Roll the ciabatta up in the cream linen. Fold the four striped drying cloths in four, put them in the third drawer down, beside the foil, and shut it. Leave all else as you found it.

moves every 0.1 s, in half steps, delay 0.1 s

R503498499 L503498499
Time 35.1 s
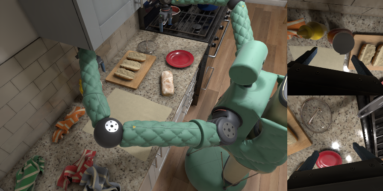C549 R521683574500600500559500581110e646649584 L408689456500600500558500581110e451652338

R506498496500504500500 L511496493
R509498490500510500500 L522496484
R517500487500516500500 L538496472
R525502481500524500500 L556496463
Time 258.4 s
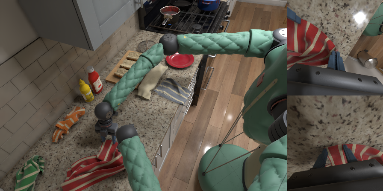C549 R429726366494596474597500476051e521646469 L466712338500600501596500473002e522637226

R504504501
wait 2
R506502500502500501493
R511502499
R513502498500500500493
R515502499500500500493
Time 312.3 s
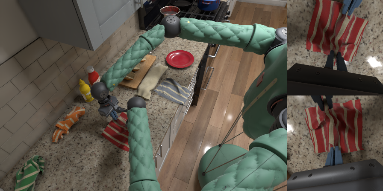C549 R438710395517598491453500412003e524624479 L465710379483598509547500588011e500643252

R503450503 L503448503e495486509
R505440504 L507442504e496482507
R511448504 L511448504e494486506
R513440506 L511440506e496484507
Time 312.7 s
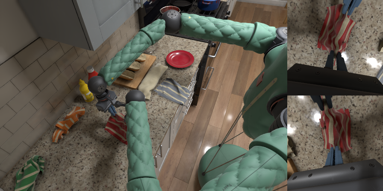C549 R439699395517598491453500412003e526617480 L465699380483598508547500588011e499639252

R515442507 L512440508
R516446509 L516446509
R518454510 L518454510
R518462510 L518464510
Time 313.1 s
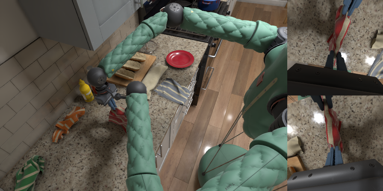C549 R441688397517598491453500412003e528611484 L468688381483598509547500588011e499635253

R520474511 L520474511
R522484511 L523482514
R525486514 L526486517
R532488519 L532490519e490492518
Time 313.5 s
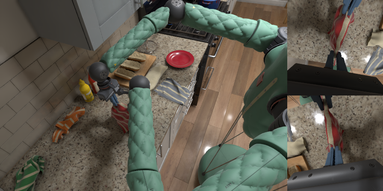C549 R446684399517598491453500412003e530607488 L472684384483598508547500588011e498633255

R538490520 L536490520e489492520
R543490522 L541490522
R543490524 L543490524
R545492525 L546492525
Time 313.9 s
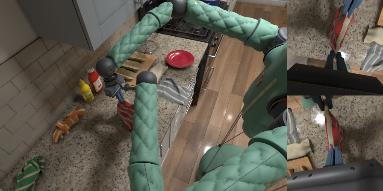C549 R454682404517598491453500412003e535605496 L480682388483598508547501588011e496631259

R546492525 L548494526
R550492529 L550494529501500498500
R552494529 L551494531
R551494531 L552494529
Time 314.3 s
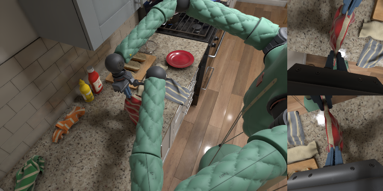C549 R464681409517598491453500412003e540602506 L491682394484598509547500588011e492630265

R551494531e519496531 L552494529
R550494529 L550494529
R548494528 L548496528
R546498527 L548498528e483496539
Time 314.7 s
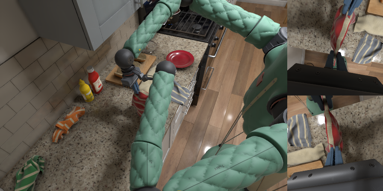C549 R475681416517598491453500412003e547600515 L501681400484598509547500588011e489630272

R544498527 L543498529
R544496527 L541496528
R542496526 L544498527
R542498526 L542498526
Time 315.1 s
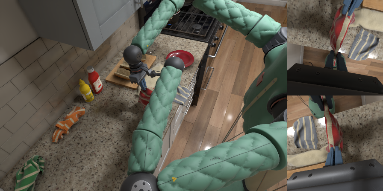C549 R485681422517598491453500412003e553599522 L511681407484598509547500588011e486628281

R542498526 L541498528
R541498528 L541500528
R541500528 L543500529
R541502528 L543500529
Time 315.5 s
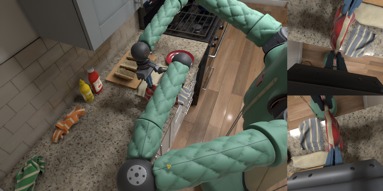C549 R492681427517598491453500412003e559598529 L519681412484598509547500588011e482628291

R541500528 L541500528
R541500528 L541502528e489500547
R541500528e524504524 L540502527
R540500527 L540500527
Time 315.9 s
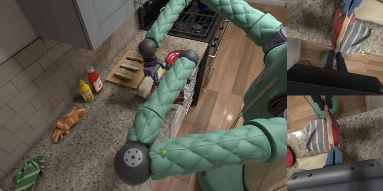C549 R501682433517598491453500412003e566598536 L527682418484598508547500588011e480626302

R536500524 L538500525
R528502517 L529502520
R519500512 L519500512
R511500504 L511498506
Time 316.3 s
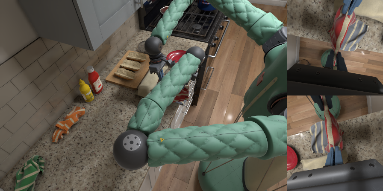C549 R507683438517598491453500412003e571598540 L533683422484598508547500588011e479626310

L504498499
hold
hold
hold
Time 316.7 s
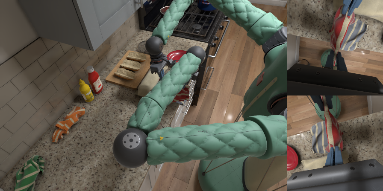C549 R507683438517598491453500412003e571598541 L534683422484598509547500588011e479626311

hold
L503498499
R501496496 L503498497
hold
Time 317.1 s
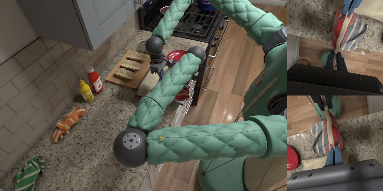C549 R507683438517598491453500412003e571598540 L534683422484598508547500588011e479627311

hold
hold
hold
hold
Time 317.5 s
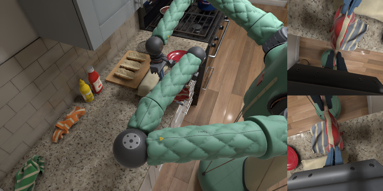C549 R507683437517598491453500412003e571598540 L534683422484598508547500588011e479627310

hold
hold
hold
hold
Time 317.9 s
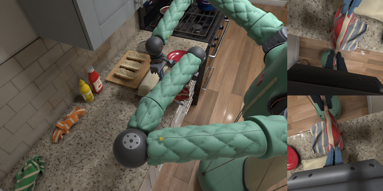C549 R507683437517598491453500412003e571598540 L534683422484598508547500588011e479627310

hold
R501498498497500503500 L503498499497500501500
R501498498492500506500 L501498498495500503500
R501498498485500508500 L501498498494500506500
R501500496480500510500 L501500498491500508500
R501502496479500512500 L503502499489500507500
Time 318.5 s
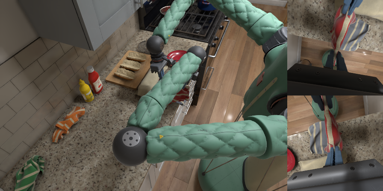C549 R507683437513598483453491412003e575602545 L533683422481598505547505588011e479625314

R501504496477500512500 L503502499489500507500
R501504498477500514500 L501504496489498507500
R503506499477500514500 L501506496489500507500
R504510501482500509500e524538524 L503510499490500505500
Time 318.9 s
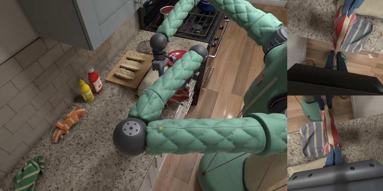C549 R507685437504594467455472415003e583611553 L533685422476597496546515588011e478622320

R505516504487500506500e517532518 L503514503
R506522506490500505500e514534515 L508522509495500503500
R509528511490500505500 L509528511
R510530514492500504500 L512530514497500501500
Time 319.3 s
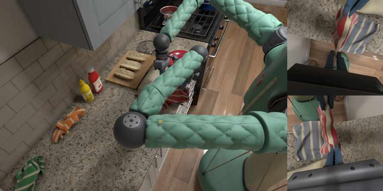C549 R507689439499591458457462418003e588617558 L534689423473596491546520587011e478624327

R512526516494500504500 L512526516497500501500
R512524516495500503500 L512524516
R513522519 L513522517499500502500
R513520517 L513520519
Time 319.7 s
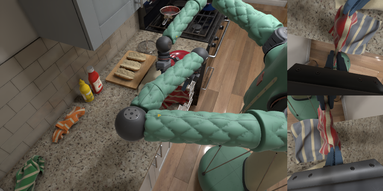C549 R510696443497589454458457420003e594622561 L536695428473596490545522586011e478627334

R513520519499500502500 L514520521e502512532
R514518521 L514518521500500500500e501512530
R516518522497500501500 L514516521
R514516521 L515518524
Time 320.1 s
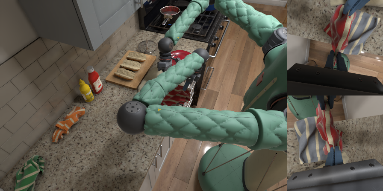C549 R513701449496588453458456421003e599625564 L539701433472595489545523586011e478630342

R514518521 L516520522
R514518523499500502500 L516518522499500502500
R514518523497500501500 L514516521
R514516521 L514516523
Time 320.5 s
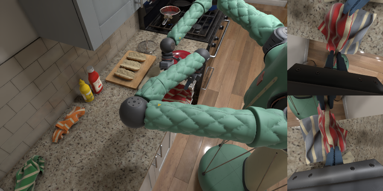C549 R515705454496588452458455421003e605629567 L542705438472595489545524586011e479633350

R514516521 L514518521
R514518521499500502500 L514518521
R514518521e522514509 L514518521
R514518521497500501500e519514506 L515516524500500500500
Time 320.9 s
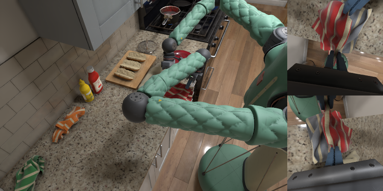C549 R518709459495587451459454422003e611631569 L545709444471595489545524586011e481636357

R514516521e519516506 L515516524
R515516524e519514506 L514516521
R516516522 L514516521
R514516521497500501500 L514516521
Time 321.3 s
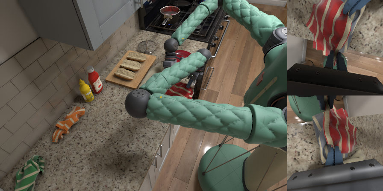C549 R521713465495587450459453422003e617633571 L548713449471595488545524586011e482639364

R513514519 L515516519
R510510514 L510510516500502500500
R508506509 L507506511
L505502504500500500500
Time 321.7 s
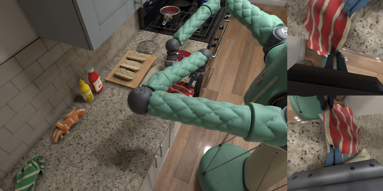C549 R524717469494586449459451423003e621635572 L550717454471595488546524586011e484642368

R503498499
R501496498 L501496496
hold
hold
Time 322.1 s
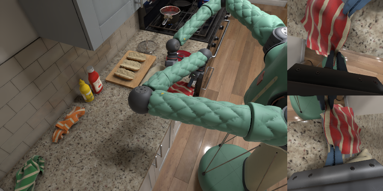C549 R524717469494586449459452423003e622635572 L550717454472595488545524586011e484642368

hold
R503498497500500500528 L501498498500500500520
hold
hold
R501496498
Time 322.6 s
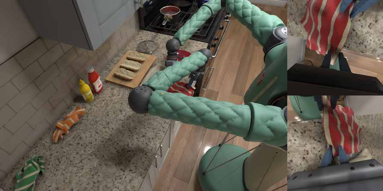C549 R524717469495586449459452423031e622635572 L550717454472595488545524586031e484642368

hold
hold
hold
hold
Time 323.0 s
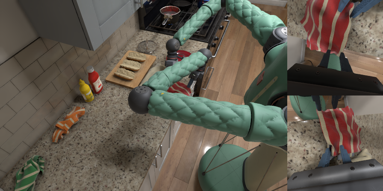C549 R524717469495586449459452423031e622635572 L550717454472595488545524586031e484642368

R501498496
L501496496
hold
R501496496
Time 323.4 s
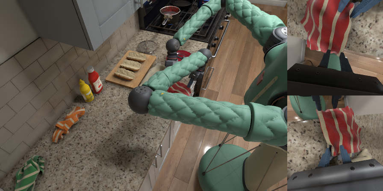C549 R524717469495586449459452423031e622635572 L550717454472595488545524586031e484642368

hold
hold
R504484506 L505482504500500500540
R510468514 L510466509500500500540e504480514
R515452524 L511450512500500500540
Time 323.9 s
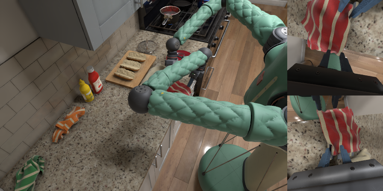C549 R524714471494586449459452423031e625635573 L551714455472595488545524586031e484639370

R518446529503496503500 L507440511502500501540
R516448528509488505500 L496438499505500497540
R513458525512480508500e507480498 L481444486509500492538
R508464521516476509500 L463450471511500491500
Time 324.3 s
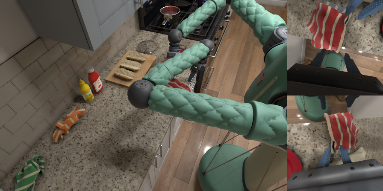C549 R528704478495588453468454417031e631631574 L550701456474596491546520586071e483634365

R508468521516476509500 L449452463513500494500
R508472521516476509500 L440458458513498494500
R510474522516474509500 L434460456511500493500
R507478517516476509500 L431466455511500493500e489498391
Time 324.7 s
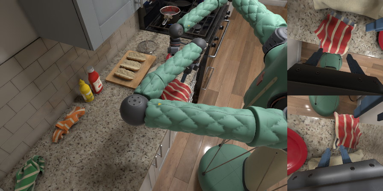C549 R529698483496593463487463408031e634627574 L537692447480598500547510588077e478632343

R506482514516476509500 L427472452511500493500
R501484511514478509500 L429478452510500495500
R498486506513480506500 L432484455508500496500
R499486502509482505500 L432486457505500497500
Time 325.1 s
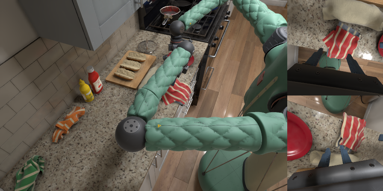C549 R529695486496596473505473404031e633625574 L521688438484598507547501588077e478632319

R500486500507484504500 L434490458
R499488502505484504500 L434490456
R500488500505484504500 L431490455501500503500e511500434
R500490500506486502500 L427490452e513496433
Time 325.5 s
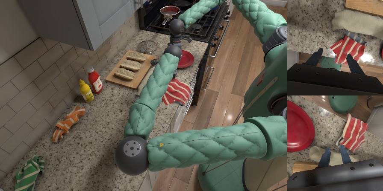C549 R529693487496597476518477404031e632624574 L506686429484598508547500588077e479632303

R498490499506486502500 L425490451
R498490499505486504500 L425492451
R498488499505486504500e486490498 L427492453
R500490500506486502500 L427492453
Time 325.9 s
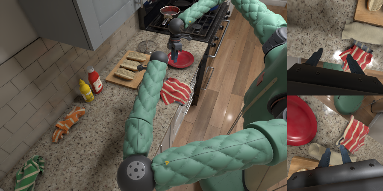C549 R528691487496598480529482406031e631623573 L489685418484598509547500588077e483632288

R500492500506486502500 L423492452
R500492500505486504500 L422494454501498503500
R500492500505484504500 L422492456
R500492500506484502500 L424494457499500502500e510500474
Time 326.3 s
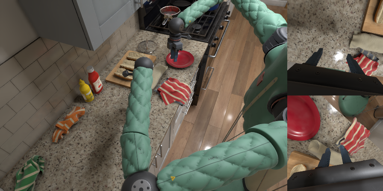C549 R528690487496599483540486409031e630622573 L471683409483598509546500589077e486633278

R498492499506486502500 L421494458
R498492499505486504500 L420494462501500503500
R500492500505486504500 L421496464
R503492499505486504500 L421496464
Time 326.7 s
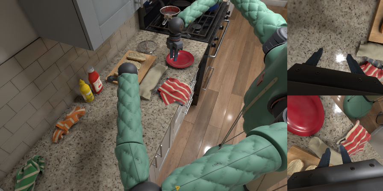C549 R527689488496599487550491414031e629622573 L453683401483598509547500588077e489634272

R501492498506486502500 L424494469e499500502
R500494500506486502500e482492496 L423496471499500502500
R500492500505484504500 L422496475
R501492498504484501500 L424498480503500505500
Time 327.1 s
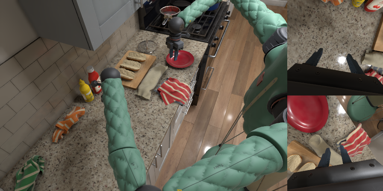C549 R527688488495599490560495421031e628620572 L434683395482598509547500588077e489633271

R503494497504482499500 L423500484
R501492496504482499500 L421502485503500505500
R501492496504482499500 L420508489502500507500
R500494494504482499500 L418512493504500508500
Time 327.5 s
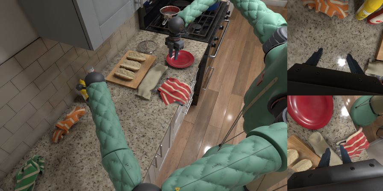C549 R527687488497600493570497428031e626619572 L418684392479597511547500588077e488635273

R501494492504482499500 L418514495504500508500e483510541
R499492491504482499500 L419516497502500507500
R499492491504482499500 L416516498502500507500
R499494491504482499500 L415518502504500506500
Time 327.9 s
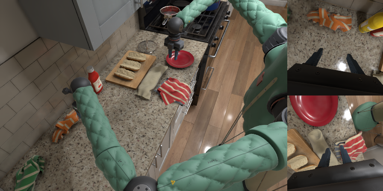C549 R526686486498600496579499439031e623619571 L399688392475596513547500588077e486637280

R499494491504482499500e471490491 L415520502504500508500
R497494491504482499500 L420522506502500507500
R499494491504484499500 L426520508502498507500e480518569
R500496494503488499500 L443514507503498505500e482510562
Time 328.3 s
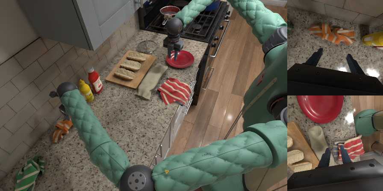C549 R525686485499600499586500450031e619616570 L381693393471595515547500588077e482641290

R501496496503490499500 L461508504
R503496497 L483502501
L497494501501500503500
hold
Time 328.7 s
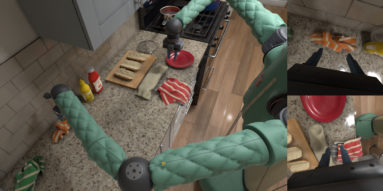C549 R525685484500600500588500453031e618616569 L375695394470594516546500589077e481641293

hold
hold
hold
R500498500 L502498501
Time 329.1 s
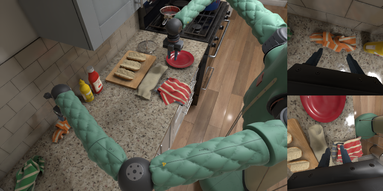C549 R525685484500600500588500453031e618616569 L376695394470594516546500589077e481641293

L502498501
hold
R503498499
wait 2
L500500513501500503475
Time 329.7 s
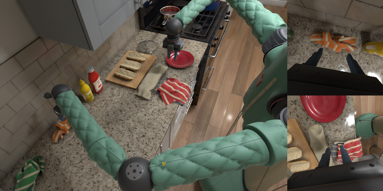C549 R525685485500600500588500453031e618617570 L376695394470594516546500589077e481641294

L497506530
L493514548503498503500
L491522562504496506500
L487528565506498508500
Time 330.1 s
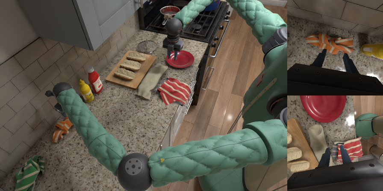C549 R525685485500600500588500453031e618617570 L374698402468593517546499589052e480644301

L484532562506498508500
L481536553506496508500e490528579
L477542545506496508500e492528577
L471546537
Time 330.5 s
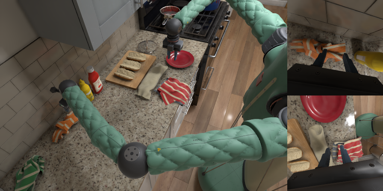C549 R525685485500600500588500453031e618616570 L370706416462590520544498590052e478648313

L469550530503498503500
L474554523
L481554513501500503500
L492544504
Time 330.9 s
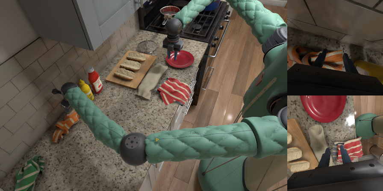C549 R525686485500600500588500453031e618616569 L363718422460589521543497590052e478655324

L501530498
L503512497
hold
hold
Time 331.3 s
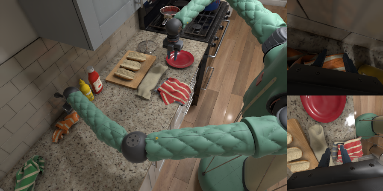C549 R525685485500600500588500453031e618616570 L363724423460589521543498590052e479658325

hold
hold
L501500496
L503502497
